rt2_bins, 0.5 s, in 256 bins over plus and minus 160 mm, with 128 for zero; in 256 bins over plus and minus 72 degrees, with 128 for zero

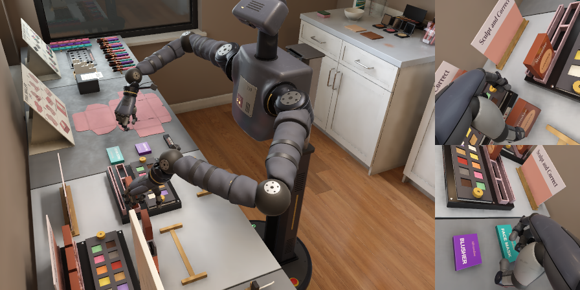R 470 -381 111, 0 0 -100, 65 76 0, 21, tips 17 22 107, 17 72 108, 6 44 74, -10 40 66, -21 39 60. L 548 146 143, 0 0 -100, -82 57 0, 73, tips 15 -2 124, 24 -88 125, 6 -92 125, -10 -40 66, -22 -39 60. Base. Camera 728 1103 1019, -34 -75 -56, -91 41 1

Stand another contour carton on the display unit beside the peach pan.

0 128 128 128 128 128 128 199 128 128 128 128 128 128 128 128 128 128 128 128 128 128 128 134 142 119 128 128 173 146 128 115 127 128 138 127 128 138 127 128 128 128 129 128 127 128 128 128
